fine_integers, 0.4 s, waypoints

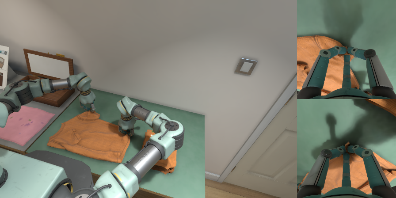R 545 -157 26, 14 0 -99, -99 0 -14, 4, tips 0 -9 147, 9 6 146, -9 5 147. L 630 123 47, 14 0 -99, 99 0 14, 4, tips 0 11 145, 8 -3 143, -9 -4 144. Base. Camera -70 -363 819, 76 13 -63, 25 -96 10
54540,-15715,2595,-21444,21488,-1574,352,0,-855,14709,869,560,14600,-926,472,14662,63008,12258,4684,21522,21485,1493,386,0,1123,14475,828,-341,14337,-890,-361,14357,0,0,0

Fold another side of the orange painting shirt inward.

53984,-15727,3700,-20780,20849,-2723,594,0,825,13722,-993,-543,13357,1141,-713,13293,60570,12247,7851,20973,20908,2597,0,0,60,13930,-572,350,13540,424,256,13597,8,-3,-2
